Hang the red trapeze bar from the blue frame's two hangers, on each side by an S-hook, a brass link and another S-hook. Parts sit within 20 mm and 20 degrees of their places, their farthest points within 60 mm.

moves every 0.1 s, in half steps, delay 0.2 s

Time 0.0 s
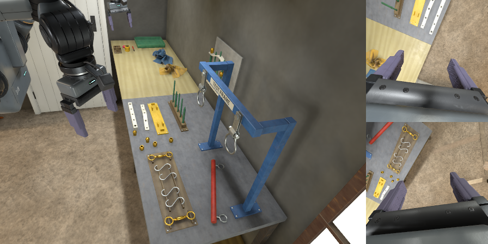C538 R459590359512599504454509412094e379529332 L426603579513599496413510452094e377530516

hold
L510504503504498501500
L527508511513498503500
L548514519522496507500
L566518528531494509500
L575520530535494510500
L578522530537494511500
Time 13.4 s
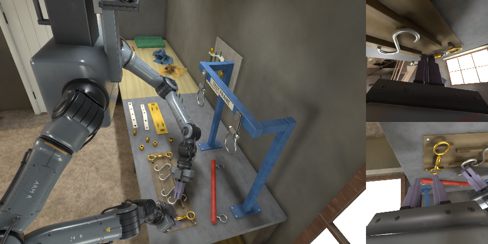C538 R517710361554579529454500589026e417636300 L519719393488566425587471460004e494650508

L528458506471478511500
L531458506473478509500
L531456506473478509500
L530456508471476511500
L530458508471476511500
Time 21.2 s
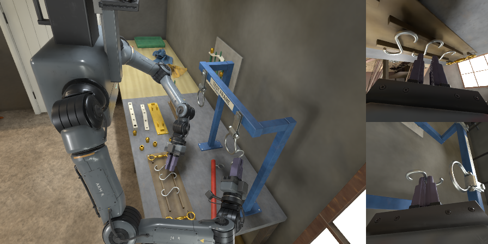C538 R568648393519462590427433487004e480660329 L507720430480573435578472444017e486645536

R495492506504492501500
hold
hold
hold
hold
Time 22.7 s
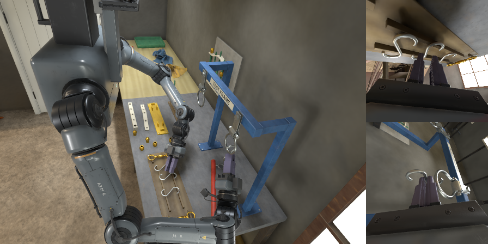C538 R560648393511455589427436476004e476661328 L506724428480573435578472444017e486647534

R496512499 L498516493
R497506500 L499510494
hold
R500500500
hold
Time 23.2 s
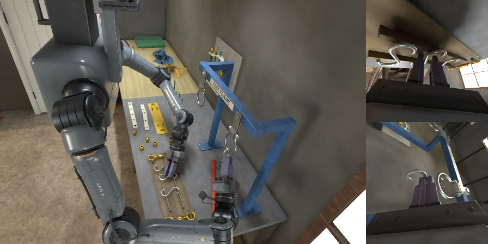C538 R559650393511456589427436476004e475661328 L506727426480573435578472444017e486648532

hold
R500500500500500500512 L500500500500500500483
Le504494501
hold
hold
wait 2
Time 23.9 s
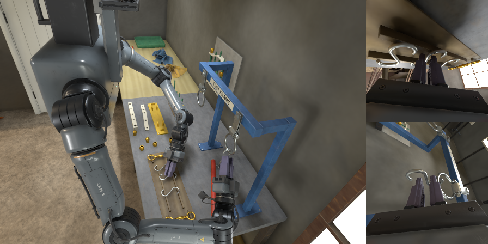C538 R559650393510456589427436476016e475661328 L506727426480573435578472444005e486648532

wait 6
R499500494 L502496501
R499502489 L502488501500498500500
R497508478497502500500 L504476505494494501500
R493514467496502499500 L509466512489490504500
R485522463492504501510 L513460520481486508500
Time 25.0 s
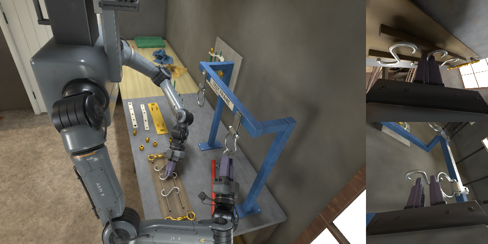C538 R559651391511456589427435477016e475660326 L506725427481573435579472445004e485647534

R480530470483508502500 L519456525474480510500
R475540480475510503500 L519458527473478512500
R470546487469514504500 L518458529473476512500
R470548490466516504500 L519456527471476511500
R466550492466516504500 L521458529471476511500
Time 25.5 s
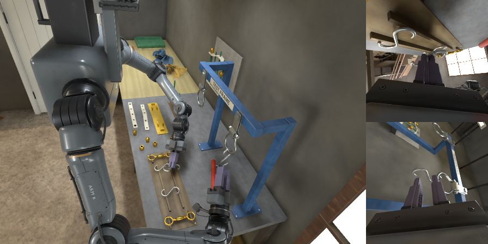C538 R553659384518471594427432493026e463660319 L510714433488557419589471466004e475646546

R469548491466514504500 L521458529473476512500
R469548491466514504500 L522458527473476512500
R469548491466516504500 L524458528471476511500
R467550490466516502500 L521458529471478511500
R467548490466516502500 L521458529473478512500
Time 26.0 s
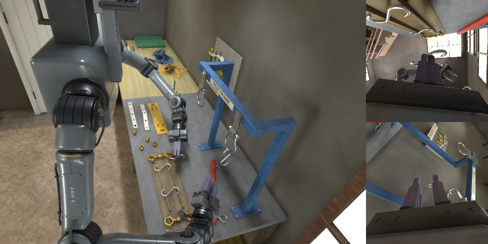C538 R545673381533503594431432526026e444660315 L516702441503533406597476495004e461647555

R469548488466516504500 L522456527473476512500
R467548490466516504500 L521458529471476511500
R467548490466514504500 L520458530471476511500
R467548490466514504500 L521458531473476512500
R469548491466516504500 L524458528473476512500e462504506
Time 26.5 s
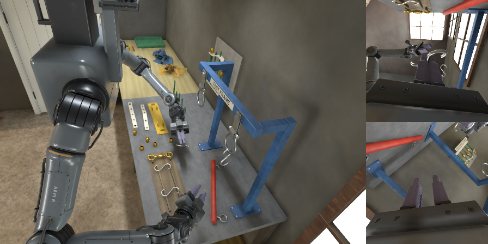C538 R536686378546534582440444556026e428657313 L522690449522509403597489521004e449648559

R469548491466516504500 L522458530473476509500
R469548488466516504500 L521458531473476509500
R467548487465516503500 L522458530473476512500
R467548490465516503500 L521456529473476512500
R472550491466516504500 L521458529471476511500
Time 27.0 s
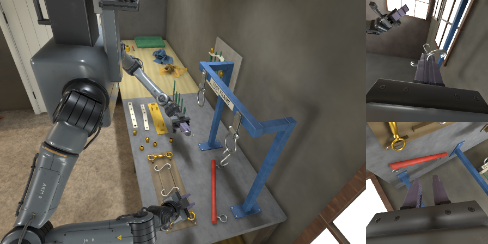C538 R527700375555559559452464580026e415655316 L528678458544488411590507543004e438650559

R479554491466516504500 L521458531471476511500
R485554493468514503500 L521458531473476512500
R492554497470514502500 L522458530473476512500
R498546499475512503500 L522458530473476509500
R503532500483508502500 L522458530473476509500
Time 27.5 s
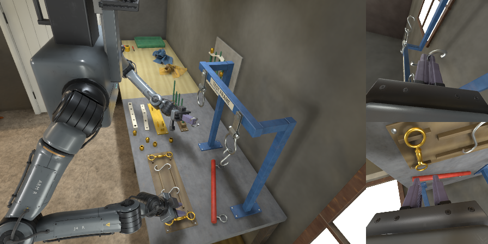C538 R521714373559575530465490593026e406659327 L534667466565474428576531557004e429654556

R503516500492504501500 L520458523474480510500
R500506500 L517460513477486510500
L516462499480494510500
L514464485483500509500e512508491
L511466479487506507500e518506496
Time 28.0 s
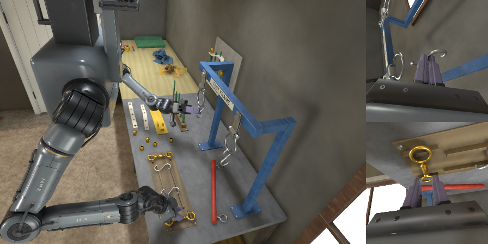C538 R521720373559579518470500595026e406662331 L539655472579466448562552560004e424659551

L510468475490508507500
L505474476491508505500
L505482484493506502500
L503492492
hold
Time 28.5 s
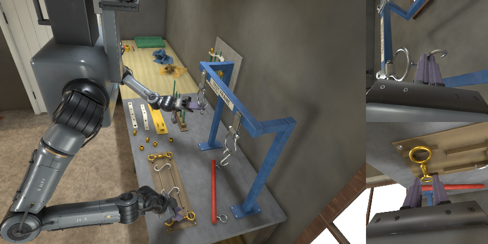C538 R521720373559579518470500595026e406662331 L542647466578465448561562550004e428661549

R500500500
hold
hold
L496500499
L490500497
L484500495
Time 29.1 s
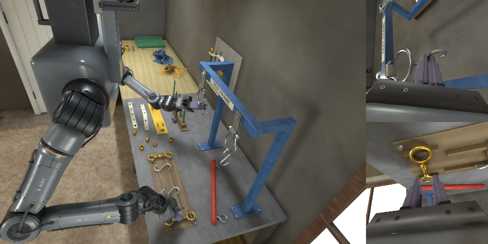C538 R521720373559579518470500595026e406662331 L542646466578465448561562549004e428661549

L481502495500502500500
R503504500 L481506495
R504510501 L482510497
R506518502 L486514495
R508524503 L488514496
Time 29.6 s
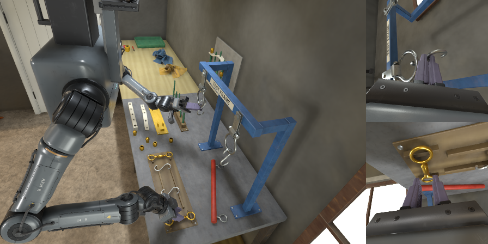C538 R521721373559579518470500595026e406662331 L537647465577465447561562549004e425660550

R510526503 L492514497
R510522503500502500500 L496514499
R506516502 L496510499
R503510502
L498502499
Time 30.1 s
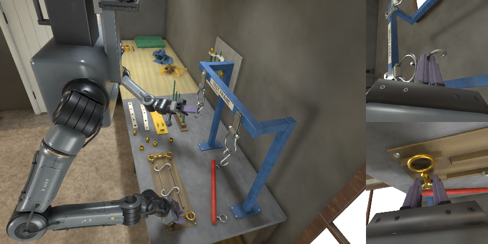C538 R524727373559579518471500596026e408665334 L535651464577465447561562549004e424660549

hold
hold
R498500499500500500474 L500502500500500500512
hold
hold
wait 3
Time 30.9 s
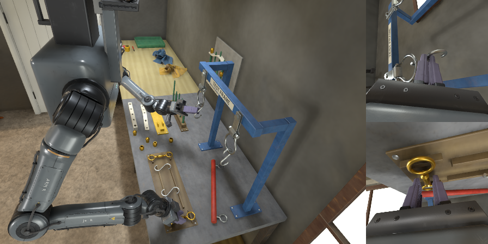C538 R524728373559579518471500596018e408665334 L535651464577464448561562548008e424661549

hold
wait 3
L499500502
R502492501 L494500505
R504482501500500497500 L485502509
R513470503503500490500 L475508516500500503500
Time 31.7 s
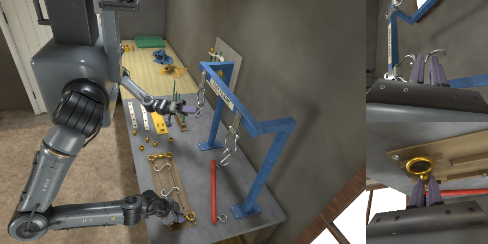C538 R524727373559579518471500596012e408665334 L534652464577465447561562549016e423660549

R521460506506500479500 L465514519502498504510
R529456512509500472500 L462524514508496509500
R536456512510500467500 L462534506513492515500
R540454513510500465500 L467544497517490521500
R540454513511498463500 L467552490520488523500
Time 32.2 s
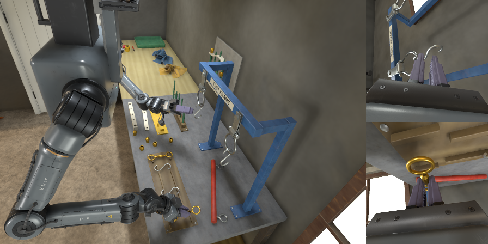C538 R530717376574564522471500596012e406664336 L525657468581474448555564554026e415654554

R539454512512498464500 L467554490523488525500
R538454509512500464500 L467554487522488527500
R539454512512500464500 L469554488522486527500e477504487
R540454513511500466500 L467554490522486527500e477510480
R540454510510500465500 L467554490522488527500
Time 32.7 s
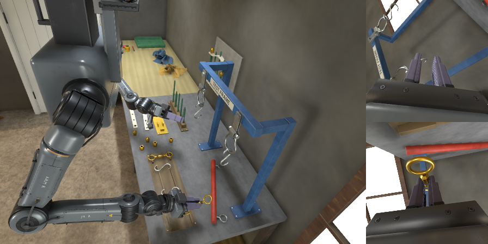C538 R541704379590532529470500595012e406667341 L516672465590505456532561572026e408653553

R539454512511500463500 L467554490522488527500
R537454514512500464500 L466554489522486527500
R539454512511500466500 L467554490522486524500
R537454511511498466500 L469554488520488526500
R537454511511498466500 L467554490522488527500
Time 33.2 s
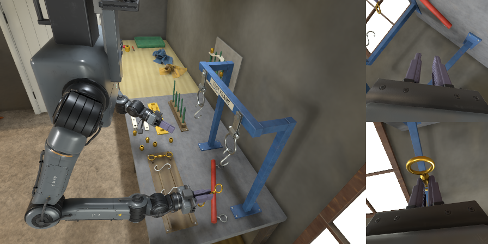C538 R552691383595497530470500595012e413672347 L507687462589535472508549587026e399659542

R539454512511500466500 L467554490523486525500
R537454514511500466500 L467554490523486525500
R533456516511500466500 L467554490522486527500
R529458518510500467500 L469554491522488527500
R522464524509500469500 L472556494522488527500
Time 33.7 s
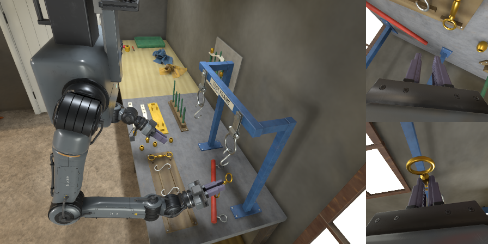C538 R562679386588463529469500595012e427678353 L498702459579560493486529595026e389667517

R512468530508500473500 L479556494522486527500
R507472533507500478500 L490554497522488524500
R504478531506500482500 L496550499519490522500e516508414
R502484524504500488500 L500538503513492515500e508502430
R499490514502500494500 L502524501507496510500e502498451
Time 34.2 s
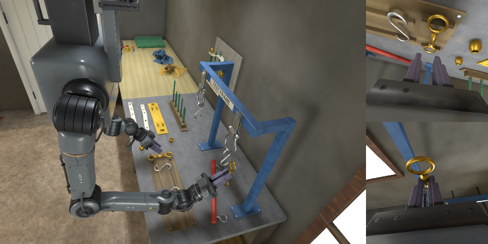C538 R566670394577441525469500595012e438680361 L493717458562577515471505596026e389670490

R498496506 L499512502504498505500e500498474
hold
hold
hold
R500500500
hold
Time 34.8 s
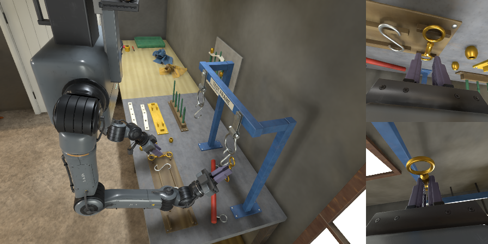C538 R565669396575439525469500595012e438681362 L493720458559579519469500595026e389670483

R497500500
R494500498
R486500495501500498500
R479498491
R476502492 L500502500
R479506494 L502506501
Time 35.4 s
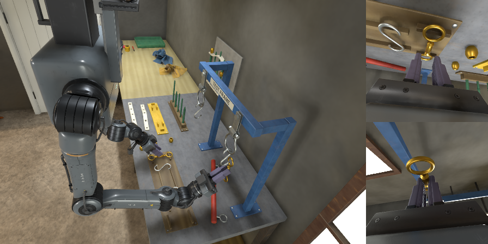C538 R563669395575438524469500595012e436681362 L493720458559579519469500595026e390670483

R484510495 L506514502
R488512496 L510522503
R492516497 L510526503
R496516499 L509524505
R497514500 L508520503
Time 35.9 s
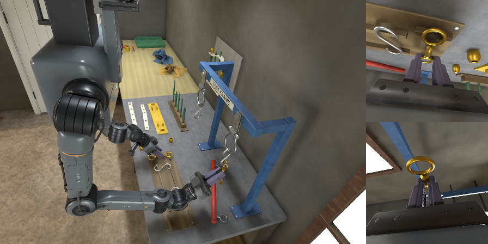C538 R558672394575438524469500595012e432680361 L495725459559579519469500595026e391671485

R497510500 L506512502
L503506500
hold
hold
hold
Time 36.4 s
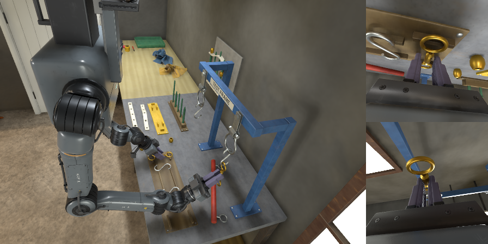C538 R558674394575438524469500595012e432680361 L496728460559579519469500595026e392672486

R500500500500500500513 L500500500500500500474
hold
hold
hold
hold
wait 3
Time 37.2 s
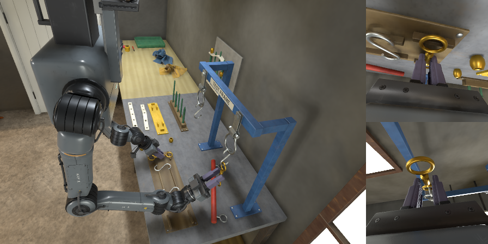C538 R558674394575438524469500595025e432680361 L496728460559579519469500595012e392672486

R497500498 L500496500
R488500496 L502488501
R475500490499498502500 L509476502502500494500
R463500482498498503500 L516464505505500484500
R458502473495500509500 L525458507508500476500
R458504463492498517500 L534456511510500470500
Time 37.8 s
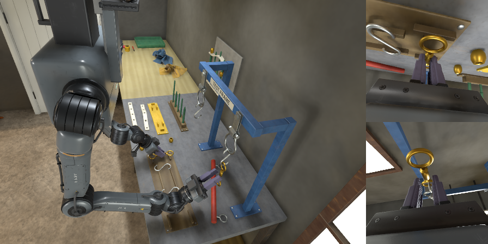C538 R553674391575439525468500595025e427679359 L498723460563575520469500595012e392672486

R466506456489496524500 L539454512511500466500
R474510455486496532500 L540454510511500463500
R478516460486496535511 L540454513511500463500
R479522471486496535500 L537454514511500466500
R483528479483496535500 L537454514511500466500e525510524
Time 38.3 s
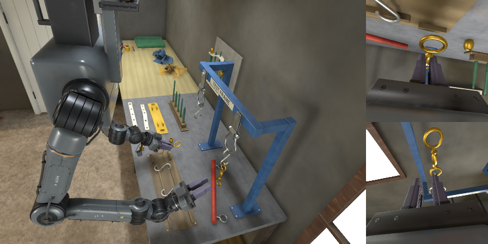C538 R544677380587463533465502594025e411671346 L508710463583549527469500595012e394673492

R487534485483496535500 L539454512511500463500
R489536491486496535500 L540454513511500463500
R489538494486496535500 L539454512512500464500
R488540493483494535500 L539454512511500466500
R488538493483494535500 L539454512511500466500
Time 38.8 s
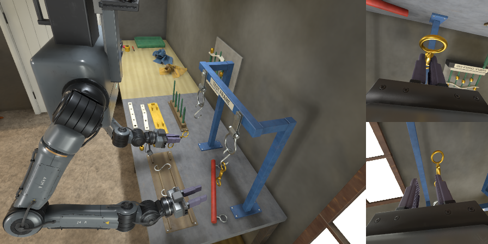C538 R540686377592499540460503592036e404663334 L519698467594515530469500595012e401676497

R489538494484496533500 L537454514512500464500
R489538494484496533500 L537454514512500464500
R488540493485496536500 L537454514511500466500
R486538492485496536500 L539454512510500465500
R488538493485494536500 L537454511510500465500
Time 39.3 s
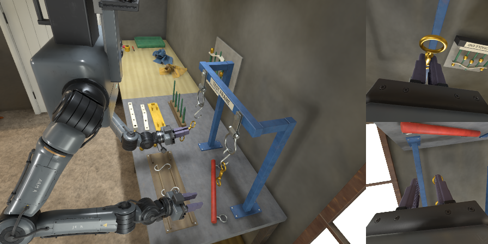C538 R536697375584535541455503589036e406657324 L529685471593480530469500595012e412679498

R488538496486494535500 L535456507511500466500
R489534494486496532500 L532460497510500470500
R489530494486496527500 L530466488508500473500
R491522495490496520500 L526470480508500476500
R495514496495498514500 L522474474507500480500
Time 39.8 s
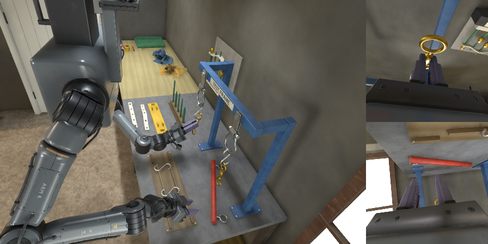C538 R533707373567564537451501587036e417654314 L539673471582450527470500595012e425681495

R497508498497500508500 L517482478504500485500
L512490484503500490500
R499502502 L506494492
L501496498501500498500
hold
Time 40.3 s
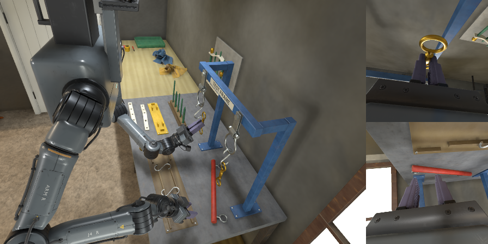C538 R532709372562570535450500587036e420654313 L543669466575439524469500595012e432681489

hold
hold
L496500499
L490500497
L481502495
L476502495500498500500
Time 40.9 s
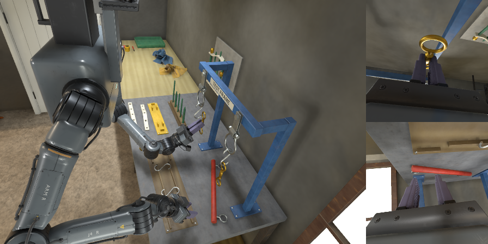C538 R532709372562570535450500587036e420654313 L542669465575439524470500595012e431681489

L478504493
L480508493e494500498
L486514495
L491516498
L494516498
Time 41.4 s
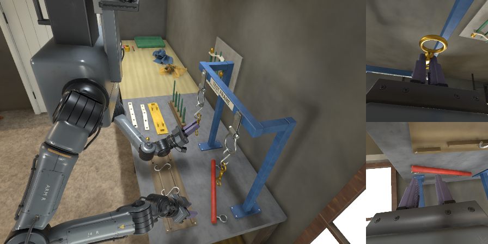C538 R532709372562570535450500587036e420654313 L536671464575439525469500595012e428681488

L494514498
L498510499
L500506500
L500502500
hold
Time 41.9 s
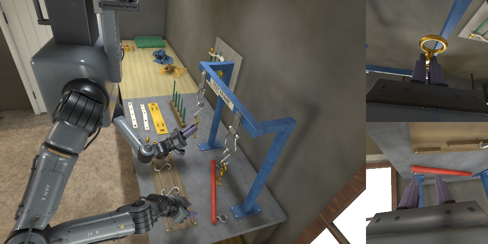C538 R532709372562570535450500587036e420654313 L535674463575439525469500595012e428681486

hold
L500500500500500500513
hold
hold
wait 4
L494500498
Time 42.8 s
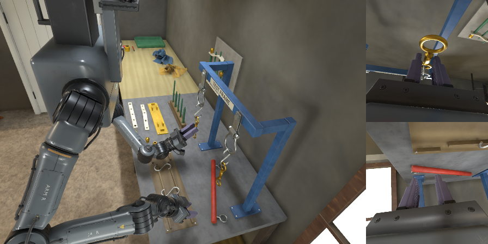C538 R532709372562570535450500587036e420654313 L535675463575439525469500595025e428681486

L484500495
L470502490502502501500
L461504482503504502492
L464508478511508506500
L474510475518512509500
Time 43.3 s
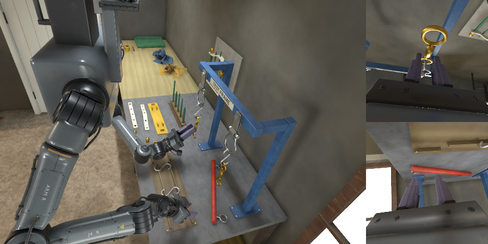C538 R532709372562570536450500587036e420654313 L529675461576439523470499595025e423681487

L485514473523516513500
L490520470526518515500
L492520468528520516500
L492520468528520516500
L490520470528520516500
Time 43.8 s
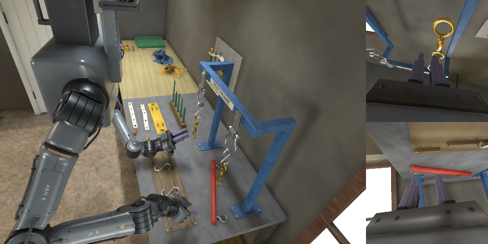C538 R532709372562570536450500587036e420654313 L525679453585447498486475596017e421680505

L490520470528520516500
L490520470528520516500
L492520468528522516500
L492520468528522516500
L492520471528520516500
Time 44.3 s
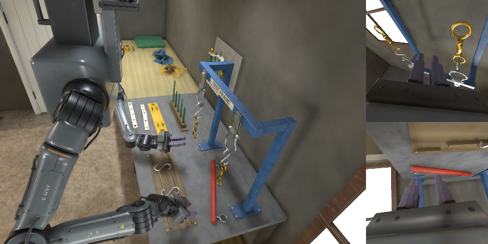C538 R532709372562570536450500587036e420654313 L522685444589465469510450586017e424675524

L490520470528520516500
L489520469528520516500
L490520470528520516500e532478540
L490520470528520516500
L492520471528520516500
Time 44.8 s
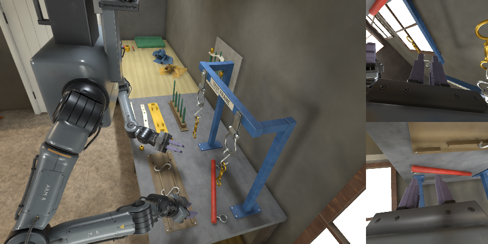C538 R532709372562570536450500587036e420654313 L519691436584491447534433566017e431670536

L490520470528520516500
L489520469527522518500
L490520470527520518500
L492520471528520516500
L490522470528520516500
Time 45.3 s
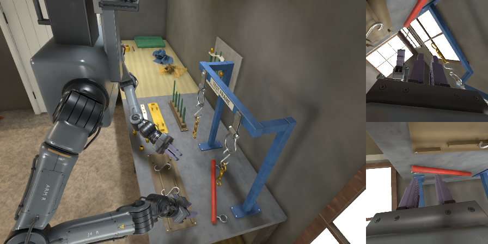C538 R532709372562570535450500587036e420654313 L517696428572520433556426538017e439665542

L489522471528520516500
L488520470527522518500
L490520470527522518500
L492520471528520516500
L489520471528520516500
